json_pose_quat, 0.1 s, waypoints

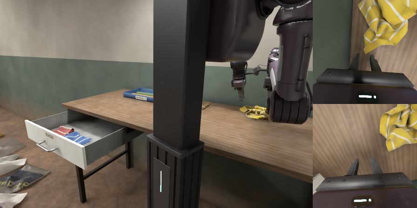R 397 -111 972, 0 0 -100, 100 -3 0, 37. L 563 95 930, 25 -12 -96, -93 -29 -21, 30. Base. Camera -516 -378 1202, 62 73 -28, 76 -65 0
{"right": {"position": [0.397, -0.111, 0.972], "rotation": [0.001, -0.719, -0.695, 0.001], "gripper": 0.037}, "left": {"position": [0.563, 0.095, 0.930], "rotation": [0.030, -0.791, 0.595, -0.138], "gripper": 0.030}, "base": [0.000, 0.000, 0.000]}

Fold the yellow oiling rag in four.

{"left": {"position": [0.563, 0.101, 0.924], "rotation": [-0.015, -0.778, 0.598, -0.192]}, "base": [0.001, 0.000, 0.000]}
